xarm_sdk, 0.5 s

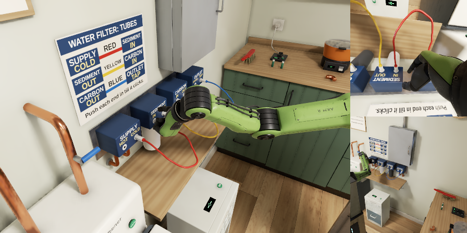R 459 -698 250, -15 -97 -18, 30 13 -94, 18, tips 15 24 124, 15 70 125, 6 44 74, -10 40 66. Base. Camera 866 -186 701, -56 -60 -57, -73 68 -1
arm.set_servo_cartesian([459.2, -697.6, 249.8, -100.8, 16.0, 168.0])
arm.set_gripper_position(162)
arm.move_thumb(15.1, 23.7, 124.3)
arm.move_index(15.0, 70.4, 125.0)
arm.move_middle(6.4, 43.5, 74.4)
arm.move_ring(-9.9, 40.0, 65.9)
base.move(0.0, 0.0, 0.0)

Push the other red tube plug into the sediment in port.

arm.set_servo_cartesian([448.4, -650.4, 271.8, -108.5, 44.4, 146.4])
arm.set_gripper_position(157)
arm.move_thumb(15.1, 24.0, 124.2)
arm.move_index(14.8, 70.1, 124.9)
arm.move_middle(6.4, 43.7, 74.6)
base.move(-0.1, 0.0, 0.0)
